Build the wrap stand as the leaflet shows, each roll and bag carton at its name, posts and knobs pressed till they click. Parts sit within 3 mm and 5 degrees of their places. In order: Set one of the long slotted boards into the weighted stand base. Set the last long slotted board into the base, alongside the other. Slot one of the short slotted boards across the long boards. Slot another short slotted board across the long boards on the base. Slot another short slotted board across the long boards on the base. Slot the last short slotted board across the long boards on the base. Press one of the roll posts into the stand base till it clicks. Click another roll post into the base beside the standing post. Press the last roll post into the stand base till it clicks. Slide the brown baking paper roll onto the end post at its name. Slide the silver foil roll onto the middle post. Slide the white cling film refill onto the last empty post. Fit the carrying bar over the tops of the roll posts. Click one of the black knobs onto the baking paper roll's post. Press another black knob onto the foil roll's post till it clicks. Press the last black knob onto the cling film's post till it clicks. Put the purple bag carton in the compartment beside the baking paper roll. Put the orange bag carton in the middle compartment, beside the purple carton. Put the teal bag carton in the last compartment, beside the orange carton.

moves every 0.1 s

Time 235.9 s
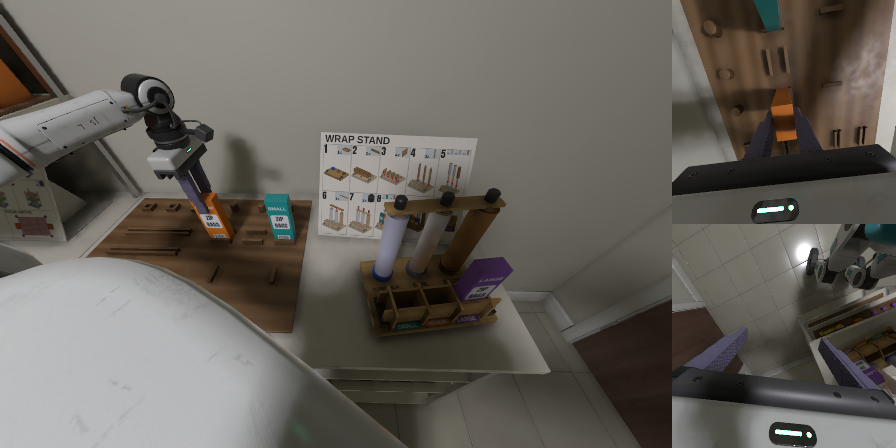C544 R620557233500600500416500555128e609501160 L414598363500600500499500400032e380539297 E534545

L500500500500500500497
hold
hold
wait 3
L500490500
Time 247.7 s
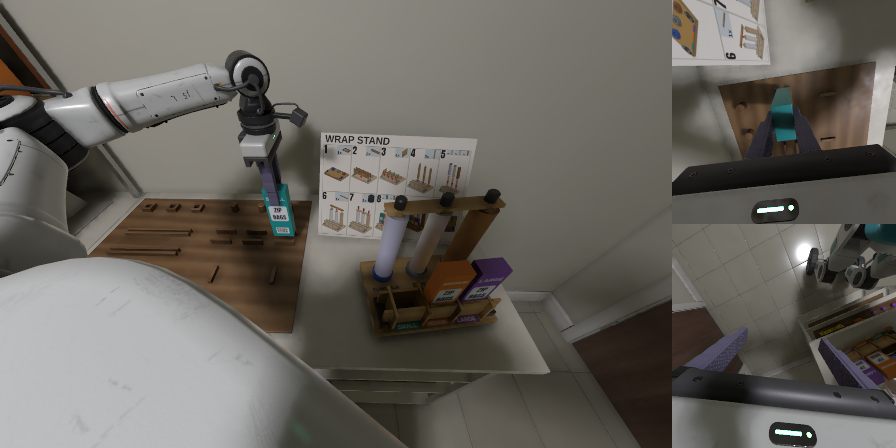C544 R620557233500600500416500555128e609501160 L462588362500600500499500400030e400532320 E534545

L523477472
L528481466500499500500
L531483464500498500500e514489508
L533483463e519486510
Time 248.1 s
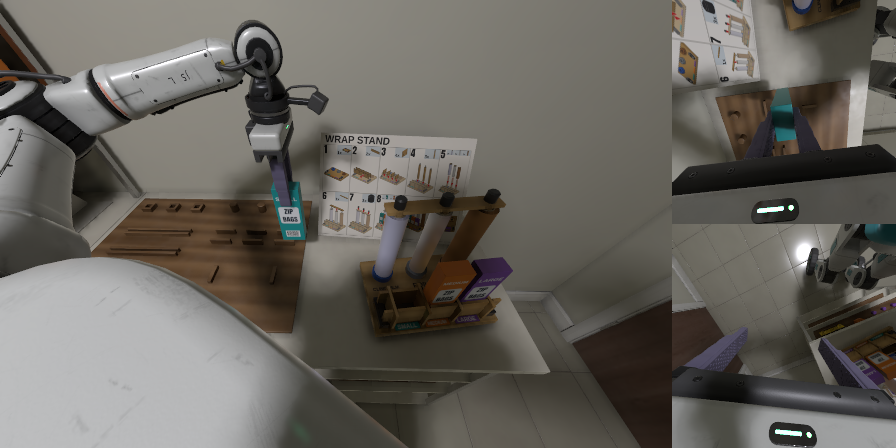C544 R620557233500600500416500555128e609501160 L474579348500600501501501400030e405528323 E534545

L534483464499498500500e523485511
L536483466
L537483468499498499500
L538483469
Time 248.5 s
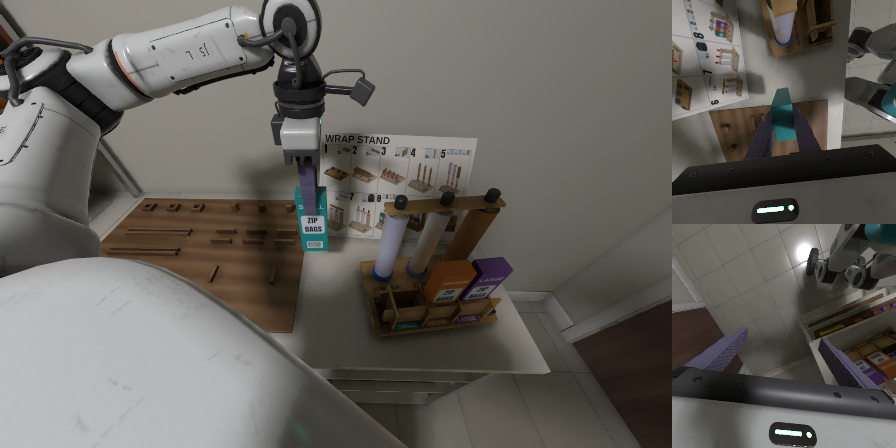C544 R620556233500600500416500555128e609501160 L490571333500600500504500400030e417521328 E534545

L539483470500498500500
L540483471500498500500
L540484471499498500500e541479503
L540483472499498499500
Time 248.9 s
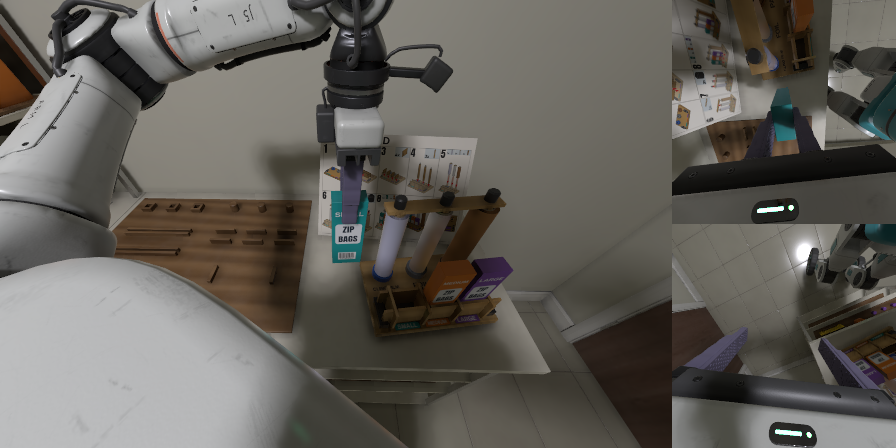C544 R620557233500600500416500555128e609501160 L507564320500600500507500400030e435513331 E534545

L541483474500498499500
L543483477500498499500
L544485480500498499500
L541493484500498500500
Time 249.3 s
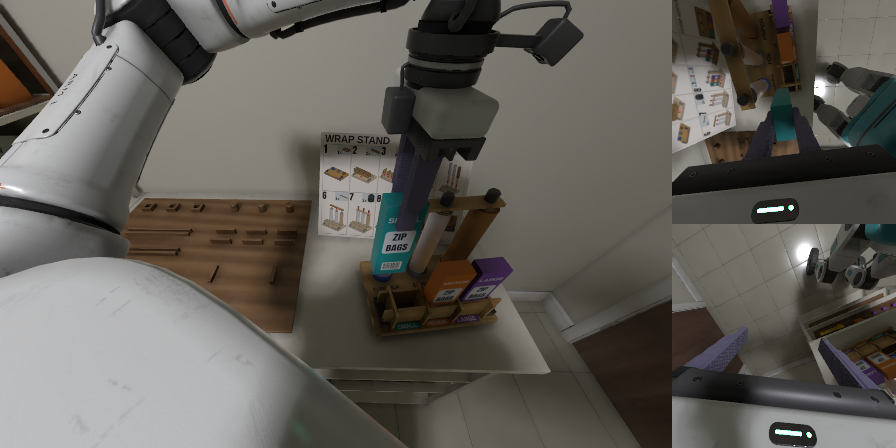C544 R620557233500600500416500555128e609501160 L526557310500600500510500401030e455505329 E534545

L535503488500498500500
L524521493
L514536496
L506538499
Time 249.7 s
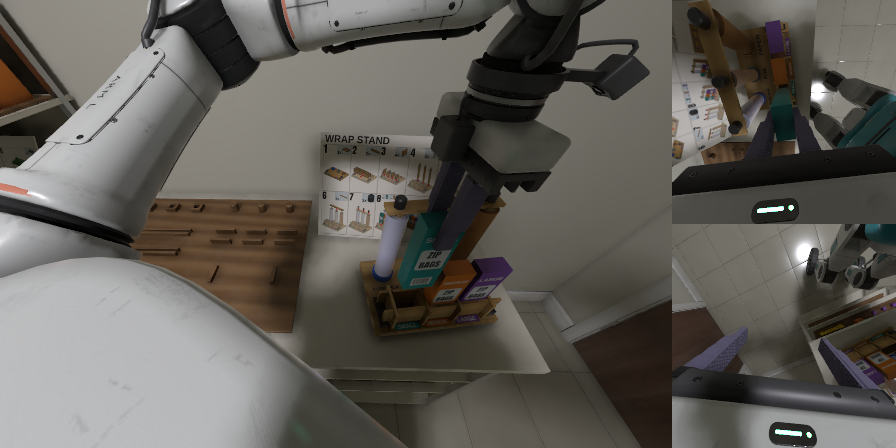C544 R620557233500600500416500555128e609501160 L537563307499600500512500401030e467508328 E534545

L501533500500500499500e499512505
L499525500
L500517500
L500509500
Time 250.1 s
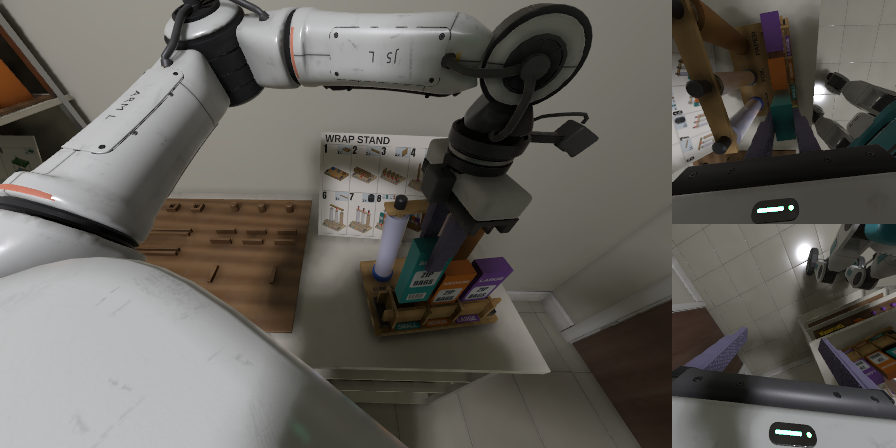C544 R620556233500600500416500555128e609501160 L538577306500600500512500401030e467512330 E534545

hold
hold
hold
L500503500
L500506500
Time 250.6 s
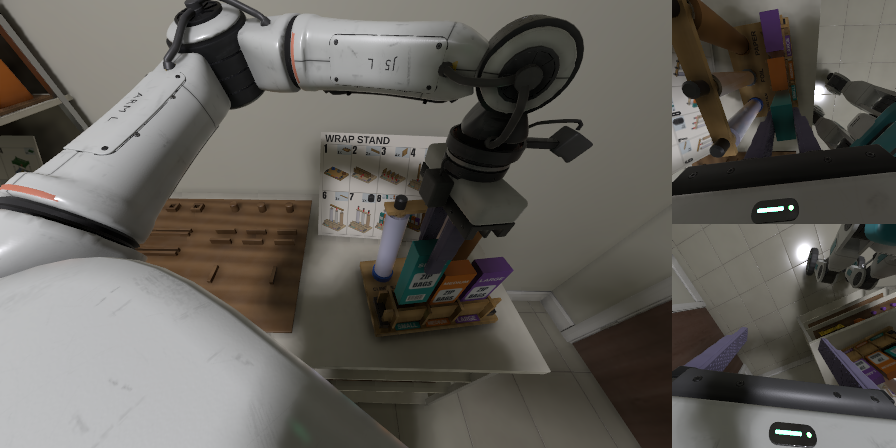C544 R620556233500600500416500555128e609501160 L538578306500600500512500401030e467513330 E534545

L499509500
L499510500
L500513500
L500515500
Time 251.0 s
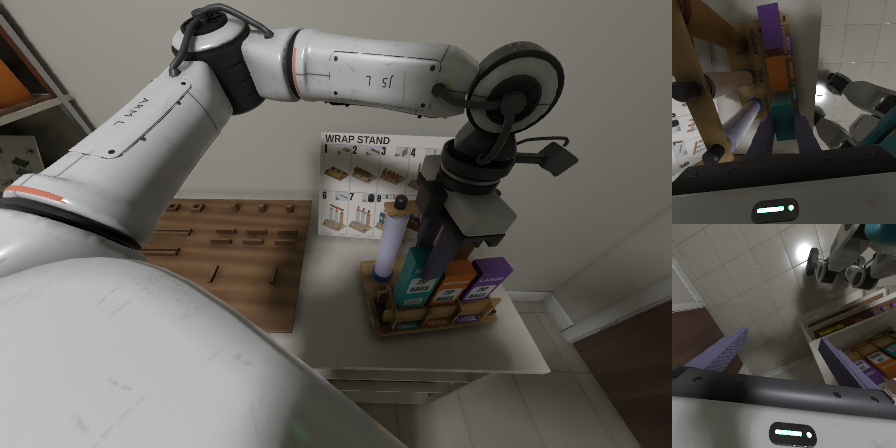C544 R620556233500600500416500555128e609501160 L538582306500600500512500401030e467515331 E534545

L500516500
L500516501
L500516500
L500516500
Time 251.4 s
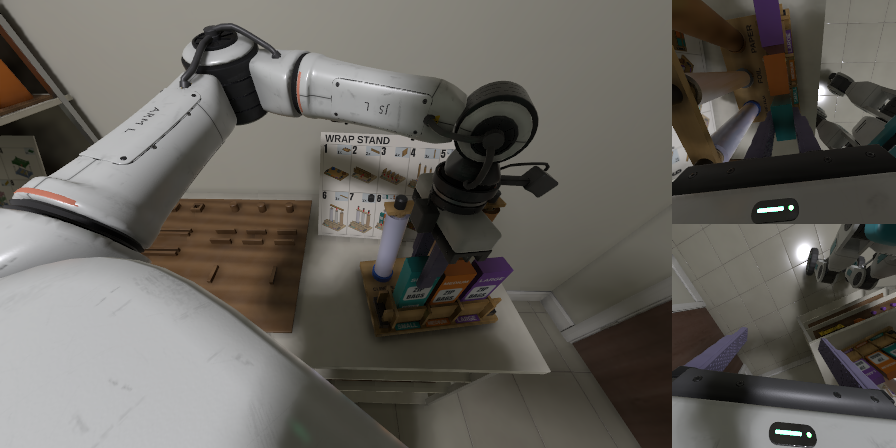C544 R620556233500600500416500555128e609501160 L538590306500600500512500401030e467519332 E534545

L500515500
L500513499
L500508500
hold
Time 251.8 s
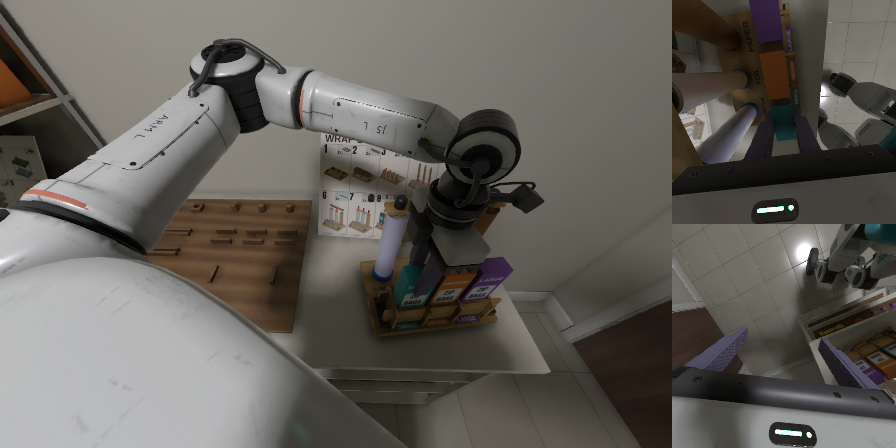C544 R620556233500600500416500555128e609501160 L538595306500600500512500401030e467521332 E534545

hold
L500501500500500500517
hold
hold
hold
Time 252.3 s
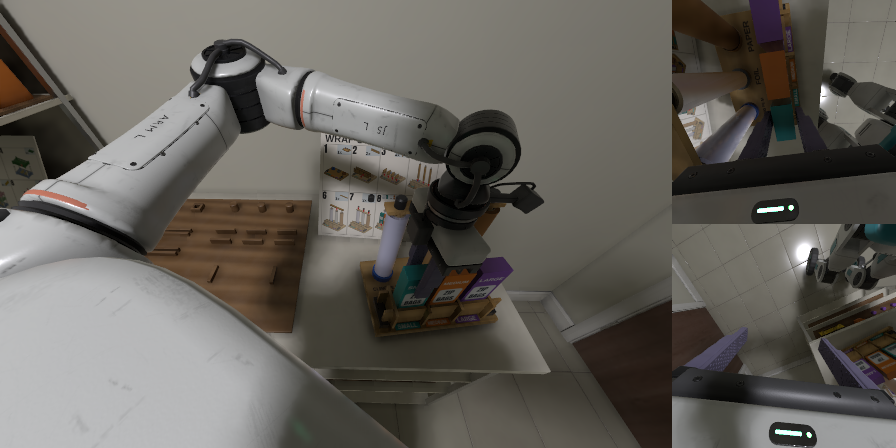C544 R620557233500600500416500555128e609501160 L538595306500600500512500401047e468521332 E534545

hold
hold
L500494500
L500485501
